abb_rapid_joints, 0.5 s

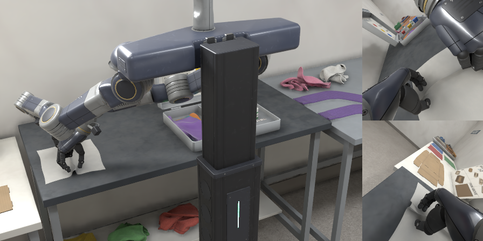R joints -48 64 -58 26 65 -44 -24, 353 374 15, 0 0 -100, 6 100 0, 26, tips 14 22 125, 24 63 126, 6 63 125, -10 40 66, -21 39 59. L joints 47 61 -64 37 89 -94 -109, 514 357 15, 0 -1 -100, 6 100 -1, 29, tips 15 -23 124, 24 -71 126, 6 -64 125, -10 -40 66, -22 -39 60. Torso joints 636. Base. Camera -1145 629 924, 81 -38 -45, -44 -90 -3
T_ROB_R: MoveAbsJ [-47.6,63.9,-57.6,26.2,64.6,-44.4,-23.8], vmax, fine, tool0;
T_ROB_R: g_MoveTo 26.2;
T_ROB_R: Set_thumb [14.1,22.1,124.7];
T_ROB_R: Set_index [23.6,63.3,125.7];
T_ROB_R: Set_middle [6.1,63.4,125.5];
T_ROB_R: Set_ring [-9.6,40.2,66.4];
T_ROB_R: Set_little [-21.5,39.2,59.2];
T_ROB_L: MoveAbsJ [47.5,61.5,-64.3,37.1,88.7,-93.7,-109.3], vmax, fine, tool0;
T_ROB_L: g_MoveTo 29.0;
T_ROB_L: Set_thumb [14.8,-23.1,124.2];
T_ROB_L: Set_index [24.3,-70.6,125.7];
T_ROB_L: Set_middle [6.4,-63.6,125.2];
T_ROB_L: Set_ring [-10.1,-39.9,66.3];
T_ROB_L: Set_little [-21.5,-39.0,59.7];
Set_torso [635.6];
Set_base [0.0,0.0,0.0];

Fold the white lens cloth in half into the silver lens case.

T_ROB_R: MoveAbsJ [-47.5,63.5,-57.5,26.3,64.6,-43.9,-24.0], vmax, fine, tool0;
T_ROB_R: g_MoveTo 15.8;
T_ROB_R: Set_thumb [14.9,25.2,125.0];
T_ROB_R: Set_index [23.9,58.3,125.5];
T_ROB_R: Set_middle [6.1,52.9,125.6];
T_ROB_R: Set_ring [-9.6,40.2,66.5];
T_ROB_R: Set_little [-21.3,39.2,59.2];
T_ROB_L: MoveAbsJ [47.6,61.3,-64.4,37.1,88.5,-93.6,-109.5], vmax, fine, tool0;
T_ROB_L: g_MoveTo 25.5;
T_ROB_L: Set_thumb [14.8,-22.2,124.4];
T_ROB_L: Set_index [24.2,-70.2,125.7];
T_ROB_L: Set_middle [6.5,-54.4,125.6];
T_ROB_L: Set_ring [-10.1,-39.9,66.2];
T_ROB_L: Set_little [-21.0,-39.1,59.2];
